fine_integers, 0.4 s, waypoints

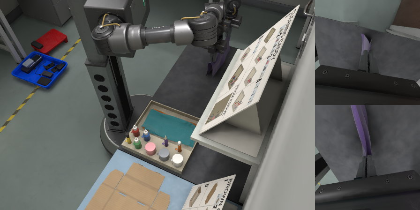R 484 -7 122, 0 1 -100, 96 -28 0, 2. L 542 185 121, 0 0 -100, 96 -29 0, 2. Base. Camera 526 -1145 1253, -18 58 -80, 98 20 -8
48420,-684,12185,-25148,-18784,-90,217,54230,18468,12142,-25216,-18714,-28,207,0,0,0

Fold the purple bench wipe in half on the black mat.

47257,-426,13261,-25160,-18808,-48,118,53057,18826,13270,-25180,-18702,11,132,0,0,-1
